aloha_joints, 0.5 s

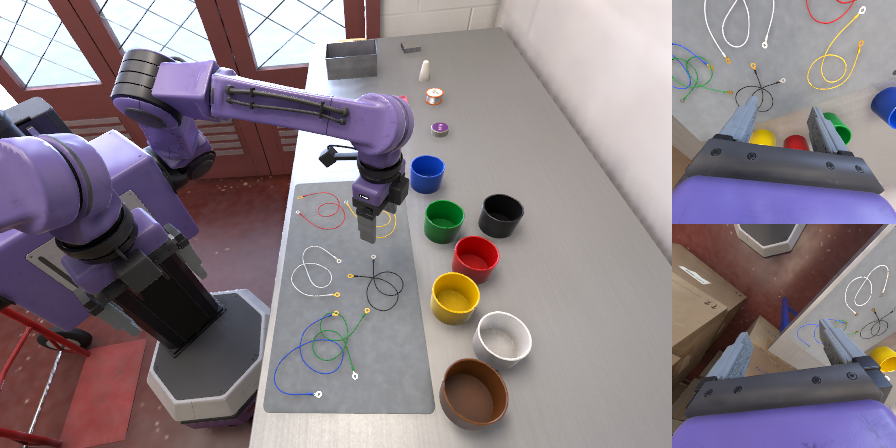R joints 145 9 69 78 105 116 -158, 423 18 223, 0 0 -100, 0 100 0, 94. L joints 148 -14 -35 83 56 -93 3, 529 359 125, -1 0 -100, -13 99 0, 71. Torso joints 597. Camera 770 28 611, -47 44 -77, 75 65 -10
[2.582, -0.240, -0.607, 1.442, 0.980, -1.631, 0.060, 0.76, 2.526, 0.154, 1.203, 1.361, 1.841, 2.024, -2.755, 1.00, 0.597]

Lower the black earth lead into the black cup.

[2.415, -0.206, -0.493, 1.308, 0.927, -1.494, 0.178, 0.76, 2.528, 0.154, 1.203, 1.362, 1.842, 2.026, -2.755, 1.00, 0.597]
